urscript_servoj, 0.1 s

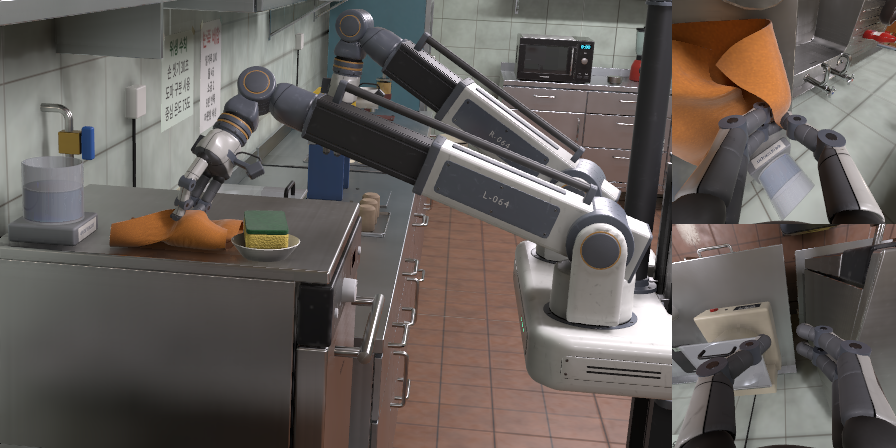R joints 12 122 118 1 -115 -97, 530 -266 1253, 12 -1 -99, 8 100 0, 28, tips 0 -23 146, 12 22 147, -12 22 147. L joints -5 109 180 -37 -86 -102, 708 262 1227, 37 57 -73, 6 77 63, 0, tips 0 0 145, 12 -5 147, -12 -7 148. Torso joints 704. Camera 293 1806 1632, 11 -96 -25, -99 -12 4
servoj([0.2067, 2.1223, 0.118, 0.0214, -2.0016, -1.6857]) # right
rq_move(199) # right
set_thumb([0.000, -0.023, 0.146]) # right
set_index([0.012, 0.022, 0.147]) # right
set_middle([-0.012, 0.022, 0.147]) # right
servoj([-0.0827, 1.8981, 0.180, -0.6454, -1.5000, -1.7724]) # left
rq_move(255) # left
set_thumb([0.000, 0.000, 0.145]) # left
set_index([0.012, -0.005, 0.147]) # left
set_middle([-0.012, -0.007, 0.148]) # left
set_torso([0.704])

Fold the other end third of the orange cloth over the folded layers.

set_thumb([0.000, -0.024, 0.146]) # right
set_index([0.012, 0.021, 0.147]) # right
servoj([-0.1069, 1.9007, 0.165, -0.6610, -1.4470, -1.8150]) # left
set_thumb([0.000, -0.024, 0.129]) # left
set_index([0.012, 0.016, 0.136]) # left
set_middle([-0.012, 0.016, 0.136]) # left
